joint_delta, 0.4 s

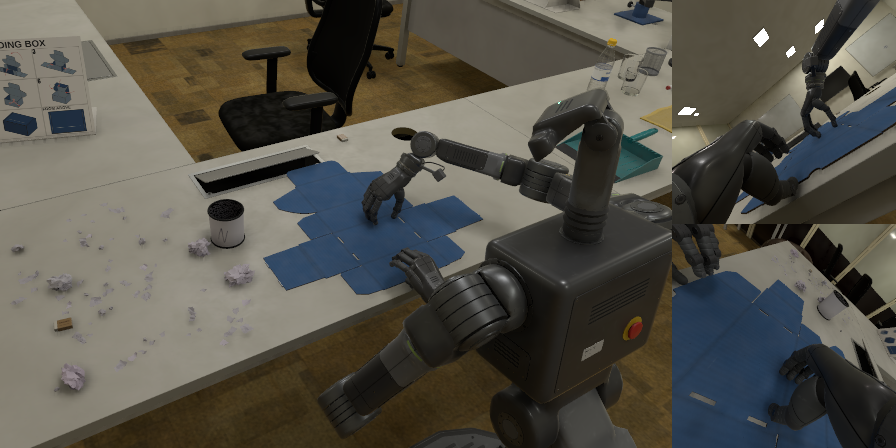R joints 82 18 -70 57 98 -68 -55, 612 -41 18, 1 0 -100, 9 100 0, 44, tips 15 18 125, 21 77 125, 4 77 125, -12 77 122, -28 79 109. L joints 29 27 -81 127 -67 -87 78, 400 41 32, 81 0 -59, -59 0 -81, 36, tips 14 -21 124, 21 -73 125, 4 -72 125, -12 -73 122, -28 -75 109. Torso joints 180. Base. Camera -370 760 963, 66 -43 -61, -51 -86 6

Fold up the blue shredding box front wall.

R489499498496500505491485t502505500i501499499m500499500r500500500l500500500 L504511494490472513522503t502503501m500500500r500500500l500500500 T499 B500500500
